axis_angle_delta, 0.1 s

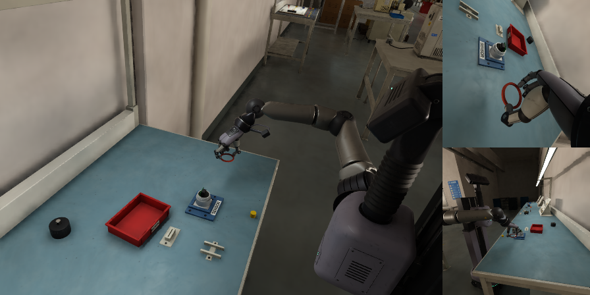R 504 -236 895, 0 0 -100, 59 81 0, 28, tips 13 12 91, 13 68 92, 5 38 54, -9 36 48. Base. Camera 180 600 1515, 32 -77 -54, -89 -44 10

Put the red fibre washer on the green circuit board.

position: -0.1 3.1 0.0; rotation: 0.05 -0.05 -1.00 5.2; gripper: 1.4; thumb: 0.0 0.4 -0.1; index: 0.1 -0.6 -0.1; middle: 0.0 0.0 0.0; ring: 0.0 0.0 0.0
